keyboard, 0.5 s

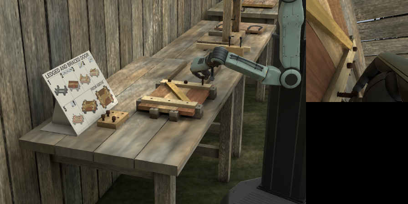R 249 758 2322, 27 71 65, -87 -10 48, 1, tips 19 43 148, 21 73 150, 8 54 76, -13 51 68. Base. Camera 870, 0 36 93, 100 1 0

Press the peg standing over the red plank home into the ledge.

> a1 f15 j1 x1
